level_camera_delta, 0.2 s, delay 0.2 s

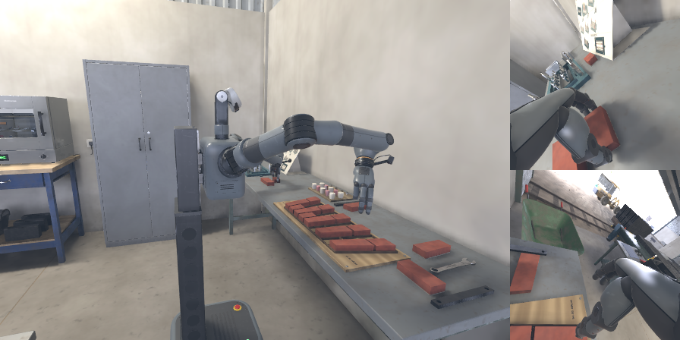R 391 319 873, -1 100 -2, -39 -2 -92, 83, tips 17 -3 124, 28 96 125, 6 97 125, -13 40 67. L 169 500 1945, 1 100 0, 19 0 -98, 71, tips 17 -3 124, 27 -90 124, 6 -90 124, -13 -40 66. Base. Camera 530, 0 22 98, 100 -1 0

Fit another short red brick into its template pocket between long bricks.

R500500500500500500501t500500500i500500500m500500500r500501500 L501486499500500500484t501479500i499509501m500510499r500500496 B500500500
